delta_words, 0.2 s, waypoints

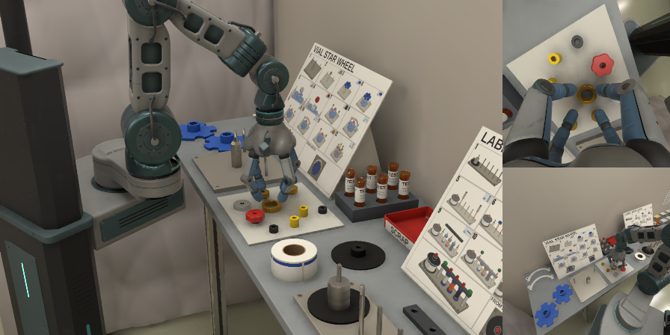R 23 632 1327, 0 100 0, -60 0 80, 52, tips 0 -36 158, 35 0 157, 0 35 157, -35 0 157. Base. Camera 687, -1 40 92, 100 4 0

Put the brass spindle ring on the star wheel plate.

R down 6 away 1 open 1t500500499i501500500m500501500r500500500
